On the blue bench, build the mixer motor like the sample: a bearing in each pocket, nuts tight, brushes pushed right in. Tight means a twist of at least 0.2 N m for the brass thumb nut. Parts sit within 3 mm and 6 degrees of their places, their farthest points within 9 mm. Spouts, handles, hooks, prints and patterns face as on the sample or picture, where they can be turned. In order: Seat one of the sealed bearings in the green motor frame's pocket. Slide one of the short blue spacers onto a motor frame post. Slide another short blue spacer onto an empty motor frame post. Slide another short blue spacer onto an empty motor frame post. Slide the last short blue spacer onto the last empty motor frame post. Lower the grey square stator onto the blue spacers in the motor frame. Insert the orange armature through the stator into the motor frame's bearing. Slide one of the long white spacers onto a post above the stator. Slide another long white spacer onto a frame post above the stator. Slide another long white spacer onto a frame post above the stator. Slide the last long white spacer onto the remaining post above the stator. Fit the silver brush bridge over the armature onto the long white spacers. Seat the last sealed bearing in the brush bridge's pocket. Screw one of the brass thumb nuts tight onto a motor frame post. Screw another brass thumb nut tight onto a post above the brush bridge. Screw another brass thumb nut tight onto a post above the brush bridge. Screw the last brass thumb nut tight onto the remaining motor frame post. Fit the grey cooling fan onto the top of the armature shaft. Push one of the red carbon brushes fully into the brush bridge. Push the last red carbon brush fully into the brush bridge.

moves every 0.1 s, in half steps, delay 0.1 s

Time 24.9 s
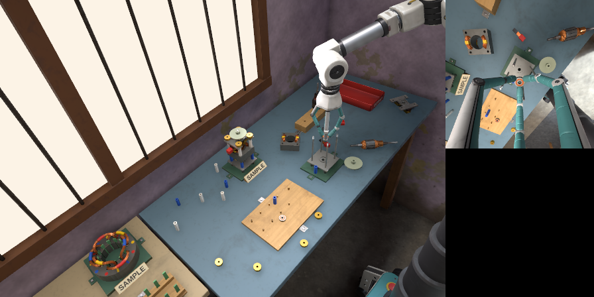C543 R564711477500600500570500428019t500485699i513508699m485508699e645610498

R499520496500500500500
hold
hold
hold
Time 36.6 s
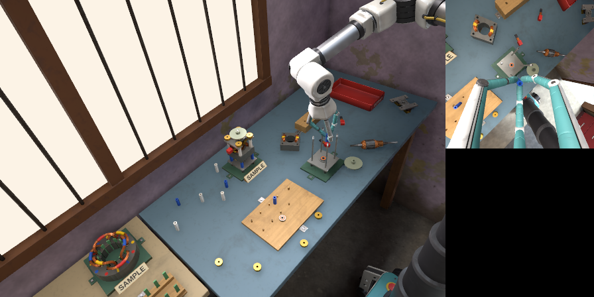C543 R563698465523595522589490455009t500490700i508504700m489506701e619600491

hold
hold
hold
hold
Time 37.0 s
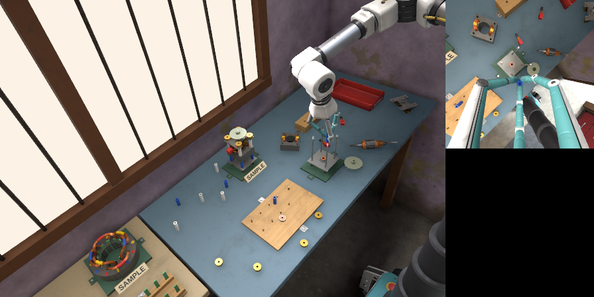C543 R563698465522595522588490454009t500490700i508504700m489506701e619600491

hold
R503504503494500500500
R505512506489500503500
R505520506489500503500
R504528501
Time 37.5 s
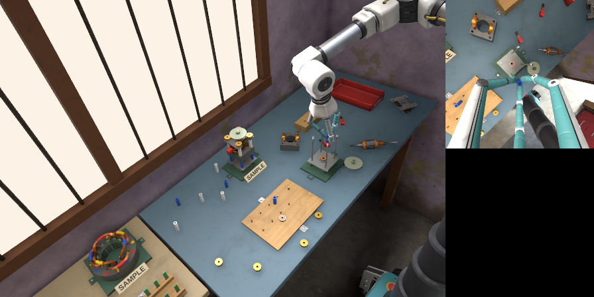C543 R563700466521596518589489455009t500490700i508504700m489506701e621601492

R501546498e500524500
R499570496e489534495
R499602496
R501616498
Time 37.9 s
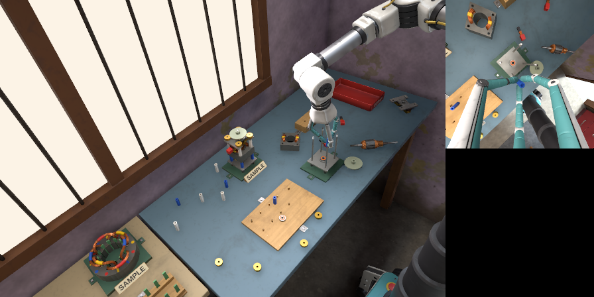C543 R563708466521596516589488455008t500491700i509503700m488505701e622605492

R503614497
R503600497
R501576498
R501552498
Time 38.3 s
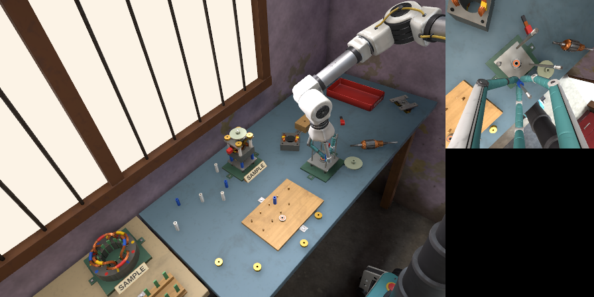C543 R563728466521596516589488455009t500490700i508503700m488505701e619616490

R501528498
hold
hold
hold
